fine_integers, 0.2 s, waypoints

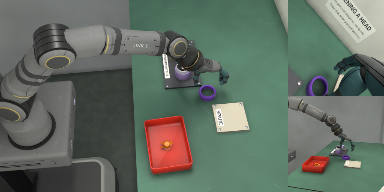R 617 77 68, 2 0 -100, 100 0 2, 62, tips 12 2 105, 18 77 106, 3 77 105. Camera 439 -635 979, -2 60 -80, 100 -6 -7
61710,7692,6756,22059,22135,191,6240,1233,157,10451,1783,7651,10564,303,7664,10486

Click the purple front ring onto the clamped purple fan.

61702,7740,5421,22057,22131,193,6253,1242,130,10449,1779,7673,10562,308,7686,10488
